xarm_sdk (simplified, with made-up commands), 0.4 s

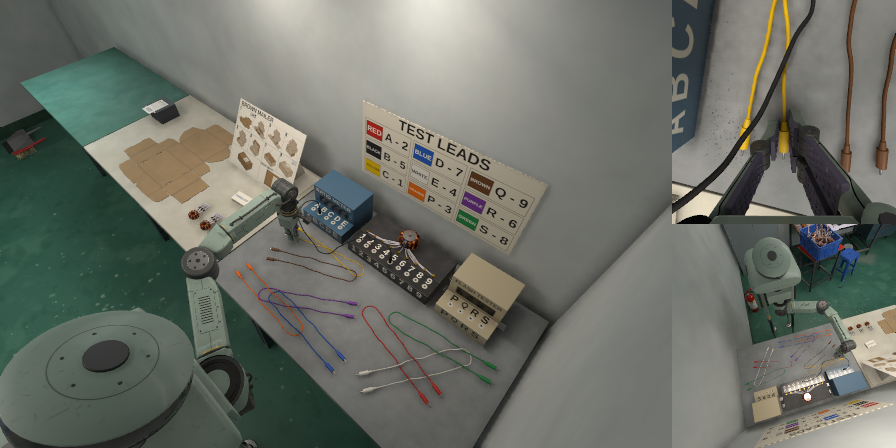R 745 350 19, 0 0 -100, -94 -34 0, 10. Base. Camera 262 -396 1122, 44 46 -77, 69 -73 -4
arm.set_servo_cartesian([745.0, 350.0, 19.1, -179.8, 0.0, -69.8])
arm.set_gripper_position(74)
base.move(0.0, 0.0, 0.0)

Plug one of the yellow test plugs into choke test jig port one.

arm.set_servo_cartesian([745.1, 348.0, 74.4, -175.4, 3.8, -78.7])
arm.set_gripper_position(0)
base.move(-0.1, 0.0, 0.0)
